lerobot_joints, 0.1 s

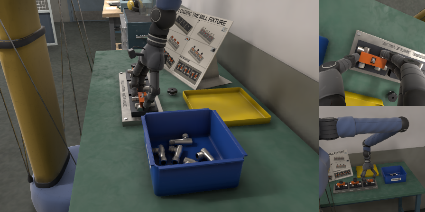R joints 83 66 -120 117 -70 -9 25, 445 -466 69, -26 -5 -97, -39 92 6, 64, tips 0 -45 177, 15 32 177, -15 51 178. Torso joints 938. Base. Camera 485 -1256 456, 2 88 -47, 100 -2 0
{"j1.pos": 83.0, "j2.pos": 66.4, "j3.pos": -120.3, "j4.pos": 116.9, "j5.pos": -69.9, "j6.pos": -9.5, "j7.pos": 25.3, "grip.pos": 42, "thumb_x.pos": 0.0, "thumb_y.pos": -45.3, "thumb_z.pos": 176.5, "index_x.pos": 15.2, "index_y.pos": 32.4, "index_z.pos": 176.8, "middle_x.pos": -15.2, "middle_y.pos": 50.6, "middle_z.pos": 177.9, "t1.pos": 938.2, "forward.pos": 0.0, "left.pos": 0.0, "turn_left.pos": 0.0}

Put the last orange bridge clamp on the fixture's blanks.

{"j1.pos": 83.1, "j2.pos": 66.4, "j3.pos": -120.3, "j4.pos": 117.0, "j5.pos": -70.0, "j6.pos": -9.5, "j7.pos": 25.4, "grip.pos": 49, "thumb_x.pos": 0.0, "thumb_y.pos": -51.3, "thumb_z.pos": 176.5, "index_x.pos": 15.2, "index_y.pos": 41.4, "index_z.pos": 177.3, "middle_x.pos": -15.2, "middle_y.pos": 56.1, "middle_z.pos": 177.9, "t1.pos": 938.2, "forward.pos": 0.0, "left.pos": 0.0, "turn_left.pos": 0.0}
